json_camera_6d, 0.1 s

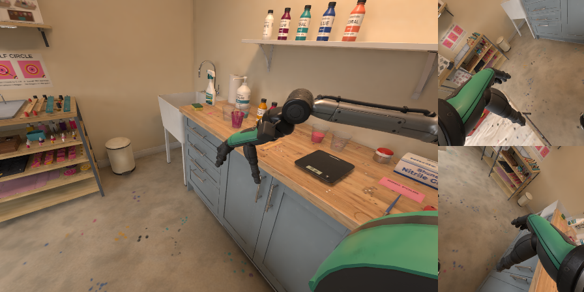R 48 65 484, -5 87 49, -81 -32 49, 96, tips 15 -12 123, 21 106 124, 4 106 125, -13 107 122, -28 104 102. L -484 227 147, -4 87 49, 23 48 -84, 96, tips 15 12 123, 21 -106 124, 4 -106 125, -13 -107 122, -28 -104 102. Base. Head -35 25. Camera 511, 5 -87 -49
{"right": {"position": [0.048, 0.065, 0.484], "rotation": [-0.578, 0.374, -0.725, -0.814, -0.318, 0.485], "gripper": 0.096, "thumb": [0.015, -0.012, 0.123], "index": [0.021, 0.106, 0.124], "middle": [0.004, 0.106, 0.125], "ring": [-0.013, 0.107, 0.122], "little": [-0.028, 0.104, 0.102]}, "left": {"position": [-0.484, 0.227, 0.147], "rotation": [0.973, -0.078, 0.219, 0.229, 0.484, -0.845], "gripper": 0.096, "thumb": [0.015, 0.012, 0.123], "index": [0.021, -0.106, 0.124], "middle": [0.004, -0.106, 0.125], "ring": [-0.013, -0.107, 0.122], "little": [-0.028, -0.104, 0.102]}, "base": [0.000, 0.000, 0.000], "head": [-0.609, 0.437]}

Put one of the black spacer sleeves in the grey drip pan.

{"right": {"position": [0.048, 0.065, 0.484], "rotation": [-0.578, 0.374, -0.725, -0.815, -0.318, 0.486], "gripper": 0.096, "thumb": [0.015, -0.012, 0.123], "index": [0.021, 0.106, 0.124], "middle": [0.004, 0.106, 0.125], "ring": [-0.013, 0.107, 0.122], "little": [-0.028, 0.104, 0.102]}, "left": {"position": [-0.484, 0.226, 0.147], "rotation": [0.973, -0.078, 0.219, 0.229, 0.484, -0.845], "gripper": 0.096, "thumb": [0.015, 0.012, 0.123], "index": [0.021, -0.106, 0.124], "middle": [0.004, -0.106, 0.125], "ring": [-0.013, -0.107, 0.122], "little": [-0.028, -0.104, 0.102]}, "base": [0.032, 0.000, -0.001], "head": [-0.608, 0.437]}
